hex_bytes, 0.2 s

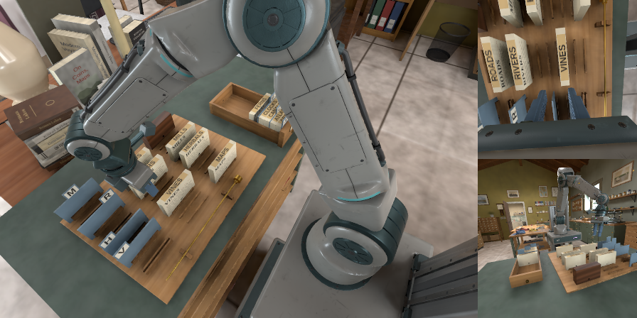R -237 542 311, 8 99 12, 85 0 -53, 36. Base. Camera 697, -1 81 59, 100 2 0

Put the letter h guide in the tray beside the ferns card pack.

5987B27A18198337E8ACB800800800
